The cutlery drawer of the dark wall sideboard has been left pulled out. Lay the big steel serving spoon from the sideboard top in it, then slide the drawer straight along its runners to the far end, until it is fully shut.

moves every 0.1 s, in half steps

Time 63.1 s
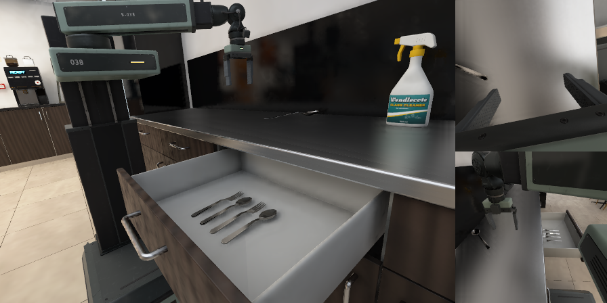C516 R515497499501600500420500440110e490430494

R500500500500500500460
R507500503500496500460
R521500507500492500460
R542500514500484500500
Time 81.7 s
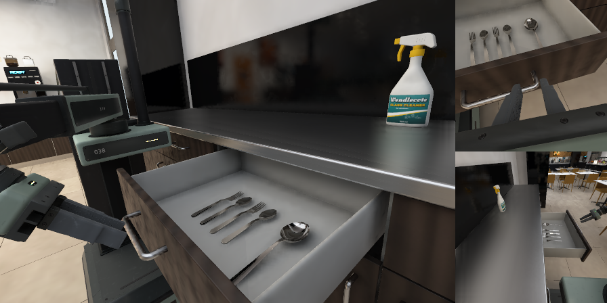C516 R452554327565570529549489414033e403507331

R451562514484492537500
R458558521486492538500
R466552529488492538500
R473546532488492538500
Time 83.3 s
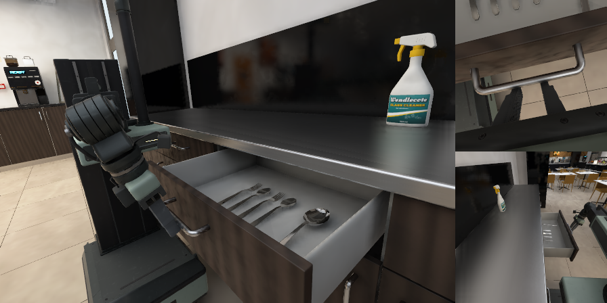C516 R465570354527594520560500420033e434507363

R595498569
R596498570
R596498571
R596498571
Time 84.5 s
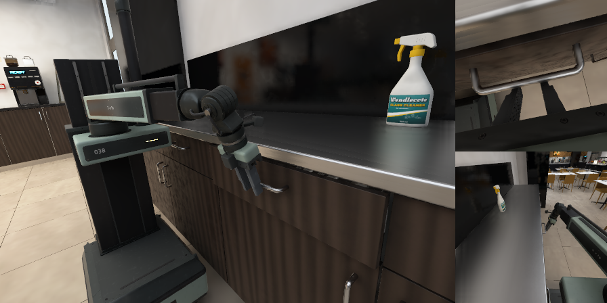C516 R515570392527594520560500420033e476507393

R525498517
R518498514
R511498509
R507500505
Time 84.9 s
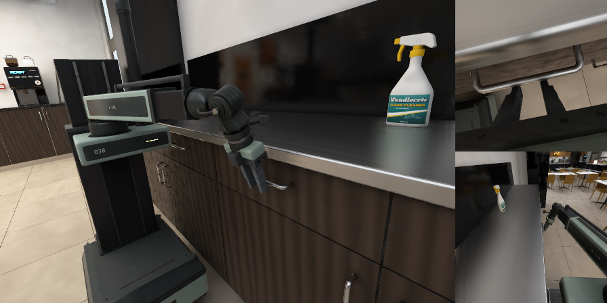C516 R519570395528594520560500420033e479507395

R506500502
hold
hold
R487500490
R470500478500500500540
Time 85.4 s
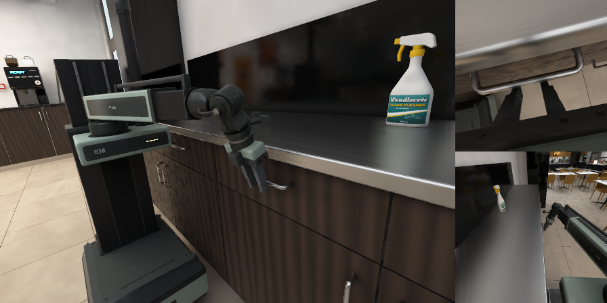C516 R518570394528594520560500420033e479507395

R452500464500500500540
R440500457500500500540
R434500452500500500540
R435500453500500500540
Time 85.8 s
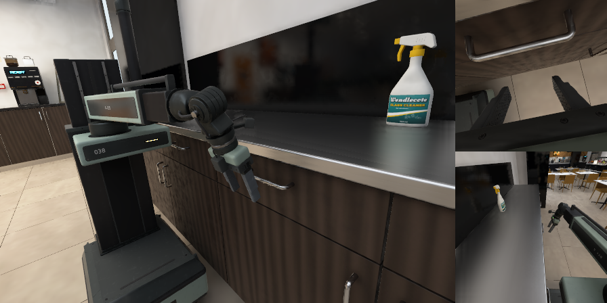C516 R507570386528594520560500420078e469507388

R447500460500500500532
R461500470
R473502482
R483502488
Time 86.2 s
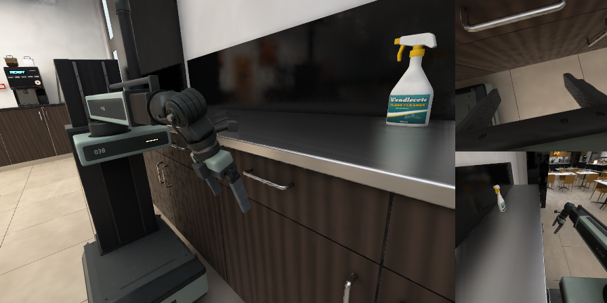C516 R498570379528594521560499420110e461507383

hold
hold
hold
hold
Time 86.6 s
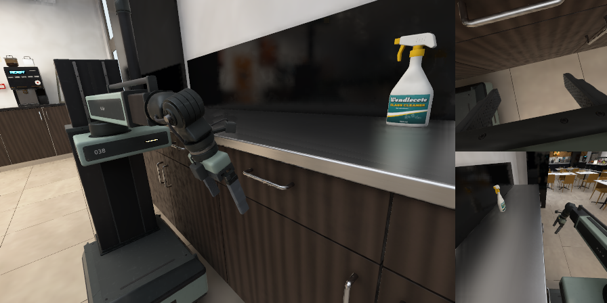C516 R497570378528594521560500420110e461507382

hold
hold
hold
hold
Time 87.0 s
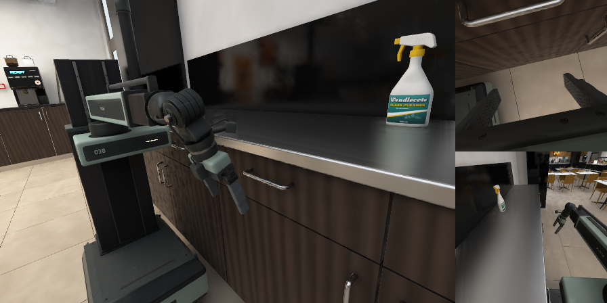C516 R497570378528594520560500420110e461507382

hold
hold
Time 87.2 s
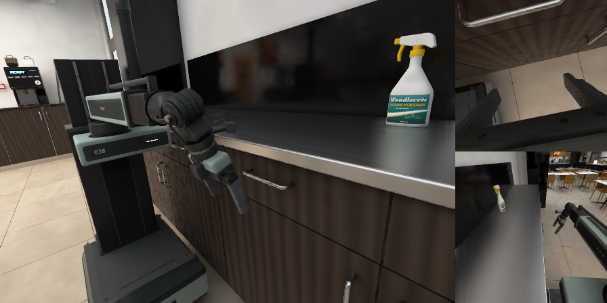C516 R497570378528594520560500420110e461507382

hold
hold
hold
hold
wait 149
done
